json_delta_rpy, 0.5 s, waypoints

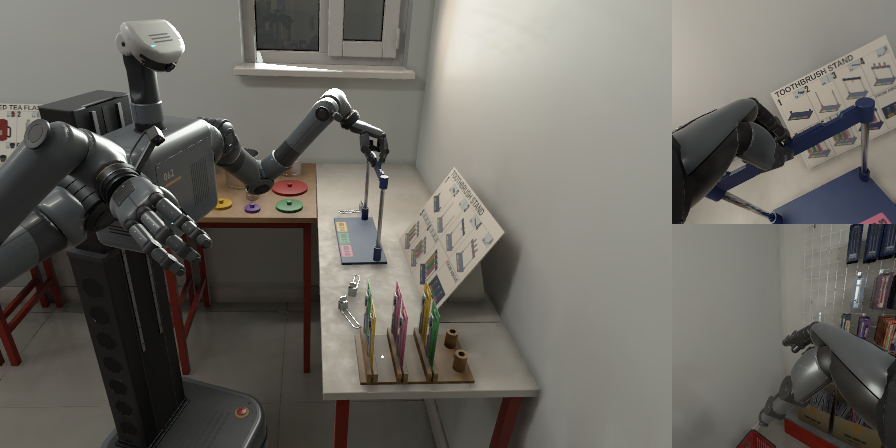R 393 -375 442, 75 11 -65, 45 -80 39, 96, tips 17 -13 122, 29 106 123, 6 107 125, -18 107 121. L 480 470 278, 24 -18 -95, -92 -34 -17, 0, tips 16 -38 123, 24 -54 125, 6 -53 125, -13 -42 57. Base. Camera 723 -864 772, -23 85 -47, 96 28 3

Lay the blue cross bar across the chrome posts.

{"right": {"position": {"x": -0.2, "y": -0.1, "z": 0.0}}, "left": {"position": {"x": 0.0, "y": 0.3, "z": -13.0}, "grip": 0.01, "thumb": {"thumb_x": 5.2, "thumb_y": -34.4, "thumb_z": -18.8}, "index": {"index_x": -2.0, "index_y": 20.7, "index_z": -10.1}, "middle": {"middle_x": 0.0, "middle_y": 18.6, "middle_z": -11.1}, "ring": {"ring_x": 0.2, "ring_y": 0.8, "ring_z": 0.4}}}
